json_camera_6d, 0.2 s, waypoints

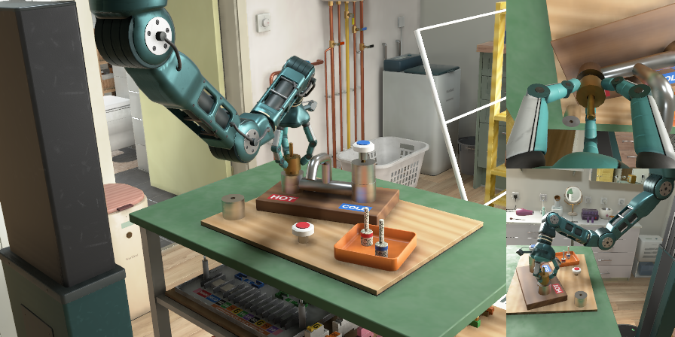R 98 -23 1615, 7 94 32, 30 29 -91, 39, tips 0 -27 152, 24 14 152, -25 14 152. Base. Camera 631, -6 -94 -32
{"arm": {"position": [0.098, -0.023, 1.615], "rotation": [0.953, -0.157, 0.260, 0.296, 0.289, -0.910], "gripper": 0.039, "thumb": [0.000, -0.027, 0.152], "index": [0.024, 0.014, 0.152], "middle": [-0.025, 0.014, 0.152]}, "base": [0.000, 0.000, 0.000]}

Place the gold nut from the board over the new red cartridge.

{"arm": {"position": [0.097, -0.021, 1.616], "rotation": [0.998, -0.062, -0.025, -0.004, 0.322, -0.947], "gripper": 0.024, "thumb": [0.000, -0.015, 0.147], "index": [0.007, 0.004, 0.145], "middle": [-0.010, 0.006, 0.145]}, "base": [0.000, 0.000, 0.000]}
